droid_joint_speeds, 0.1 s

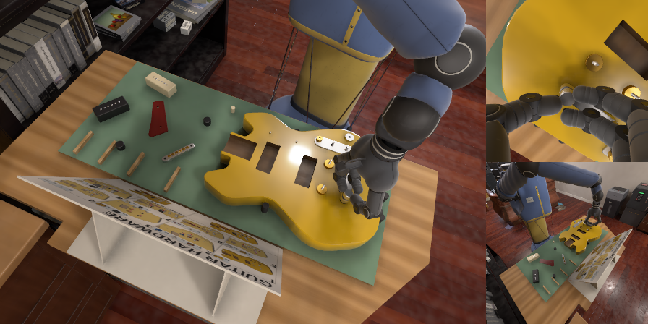R joints 119 -11 -113 80 -66 32 -46, 728 301 81, 1 1 -100, -67 -74 -1, 5, tips 0 -17 159, 15 16 161, -15 3 157. Torso joints 550. Base. Camera 1154 244 716, -47 -24 -85, -56 82 8

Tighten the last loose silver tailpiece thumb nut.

[-0.22, 0.00, 0.27, -0.17, -0.41, -0.19, 1.71, 1.00, 0.000, 0.000, 0.000, 0.000, 0.000, 0.000, 0.000, 0.000, 0.000, 0.002, 0.000, 0.000, 0.00]
